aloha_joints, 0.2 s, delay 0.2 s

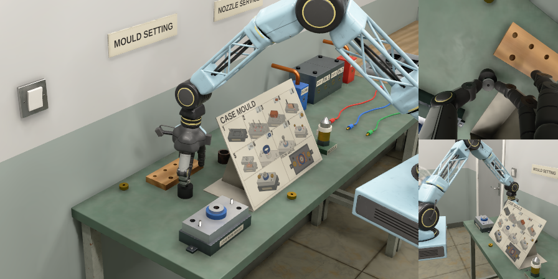R joints -44 42 -18 97 18 39 69, 676 376 70, 7 4 -100, 61 -79 1, 25, tips 0 -25 176, 30 96 175, 0 23 178, -30 98 175. Torso joints 528. Base. Camera -574 1440 1023, 66 -61 -45, -67 -74 2
[-0.769, 0.731, -0.307, 1.696, 0.322, 0.681, 1.212, 0.16, 0.000, -0.025, 0.176, 0.030, 0.096, 0.175, 0.000, 0.023, 0.178, -0.030, 0.098, 0.175, 0.528, 0.000, 0.000, 0.000]

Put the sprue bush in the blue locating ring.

[-0.777, 0.702, -0.318, 1.690, 0.309, 0.717, 1.223, 0.07, 0.000, -0.019, 0.174, 0.030, 0.094, 0.176, 0.000, 0.013, 0.175, -0.030, 0.094, 0.176, 0.528, 0.000, 0.000, 0.000]
